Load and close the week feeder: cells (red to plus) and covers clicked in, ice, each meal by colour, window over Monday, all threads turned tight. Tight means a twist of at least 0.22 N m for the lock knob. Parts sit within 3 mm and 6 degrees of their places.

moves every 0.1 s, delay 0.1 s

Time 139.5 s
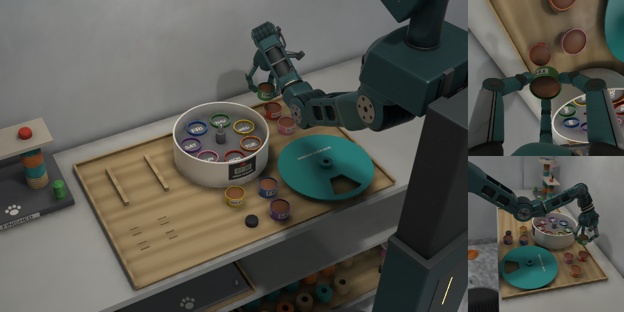C542 R519800660494600504457501410050t500466652i528516652m471516652e546764587

R453486471499518500500
R452493470500519500500
R453500471500519500500
R460508475500516500500
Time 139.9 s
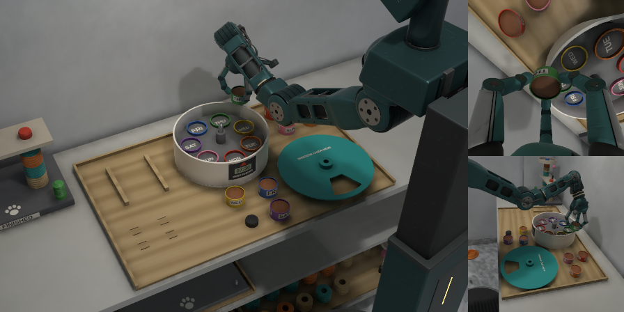C542 R496796646495600505431501428050t500466652i528516652m471516652e528756582

R469515481500512500500
R481518489499507500500
R492516496499504501500
R498510499
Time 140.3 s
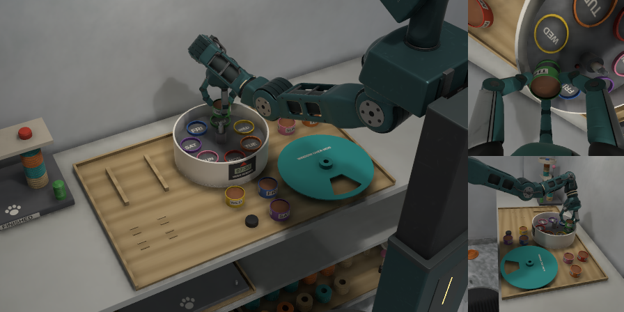C542 R487802640496600505423501437050t500466652i528516652m471516652e522751580

R500506499500500500500
R499503500
R499501500
hold
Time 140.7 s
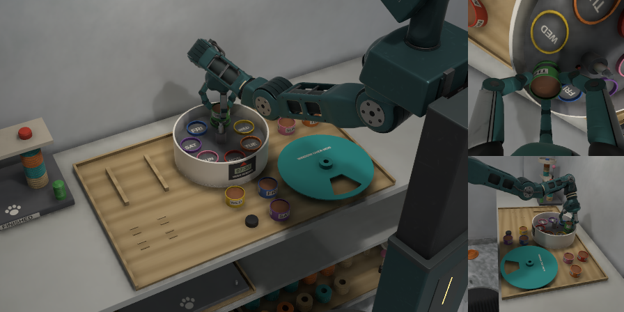C542 R486805640496600506422501437050t500466652i528516652m471516652e522750580

hold
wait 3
R501500500
hold
hold
